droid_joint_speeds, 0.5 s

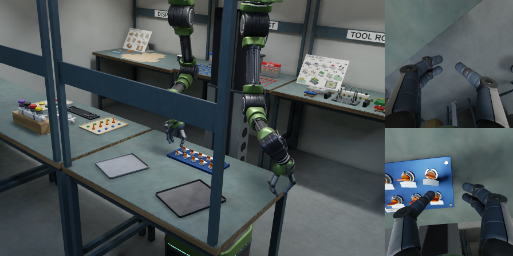R joints -18 -32 113 39 -71 100, 243 -101 889, 0 -2 -100, -2 -100 2, 53, tips 0 -36 147, 12 34 147, -12 33 147. L joints 42 14 74 -40 -93 -83, 378 580 912, 0 0 -100, -75 66 0, 24, tips 0 21 145, 12 -20 147, -12 -20 146. Torso joints 799. Base. Camera 1707 1076 1727, -75 -55 -37, -60 80 4

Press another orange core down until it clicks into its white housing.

[-0.10, -0.06, -0.05, 0.02, 0.15, 0.00, 0.59, 0.000, 0.002, -0.001, 0.000, 0.000, 0.000, 0.000, 0.000, 0.000, 0.00, 0.00, -0.01, 0.00, 0.00, 0.00, 0.81, 0.000, 0.000, 0.000, 0.000, 0.000, 0.000, 0.000, 0.000, 0.000, 0.000, 0.000, 0.000, 0.000]
